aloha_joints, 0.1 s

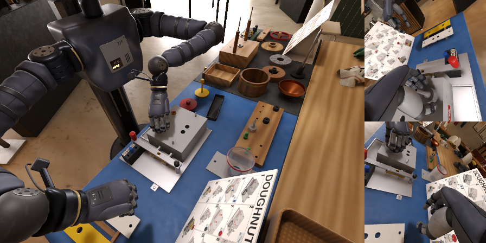R joints 83 67 -76 80 118 -77 -59, 543 -371 167, 0 0 -100, 34 94 0, 18, tips 15 24 124, 15 70 125, 6 44 74, -10 40 66, -21 38 59. L joints 87 19 -93 121 56 -63 52, 393 -89 110, 1 0 -100, -55 84 -1, 44, tips 18 -17 124, 21 -77 125, 4 -76 125, -13 -76 122, -28 -78 109. Torso joints 621. Base. Camera 762 -371 625, -43 50 -75, 79 60 -5
[1.513, 0.334, -1.627, 2.104, 0.975, -1.102, 0.915, 0.46, 0.018, -0.017, 0.124, 0.021, -0.077, 0.125, 0.004, -0.076, 0.125, -0.013, -0.076, 0.122, -0.028, -0.078, 0.109, 1.454, 1.168, -1.327, 1.394, 2.052, -1.350, -1.031, 0.19, 0.015, 0.024, 0.124, 0.015, 0.070, 0.125, 0.006, 0.044, 0.074, -0.010, 0.040, 0.066, -0.021, 0.038, 0.059, 0.621, 0.000, 0.000, 0.000]

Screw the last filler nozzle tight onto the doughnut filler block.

[1.542, 0.333, -1.598, 2.107, 1.024, -1.119, 0.905, 0.47, 0.016, -0.016, 0.124, 0.021, -0.078, 0.125, 0.004, -0.078, 0.125, -0.013, -0.078, 0.122, -0.028, -0.080, 0.109, 1.453, 1.168, -1.327, 1.394, 2.052, -1.350, -1.031, 0.20, 0.015, 0.023, 0.124, 0.015, 0.070, 0.125, 0.006, 0.044, 0.074, -0.010, 0.040, 0.065, -0.021, 0.039, 0.059, 0.621, 0.000, 0.000, 0.000]
